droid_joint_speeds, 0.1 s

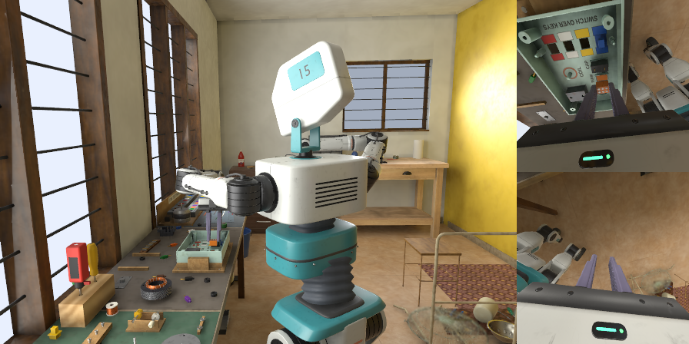R joints 126 59 -114 119 109 -88 26, 380 -261 203, 0 0 -100, 50 -87 0, 30. L joints 91 10 -100 58 101 -103 12, 497 128 89, -31 21 -93, -58 -82 0, 29. Torso joints 365. Base. Camera -743 705 576, 83 -54 -15, -55 -84 -2

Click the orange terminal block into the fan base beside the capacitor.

[0.00, 0.00, 0.00, 0.00, 0.00, 0.00, 0.00, 0.77, -0.11, -0.01, -0.02, -0.05, -0.07, 0.09, -0.03, 1.00, 0.000, 0.000, 0.000, 0.00]
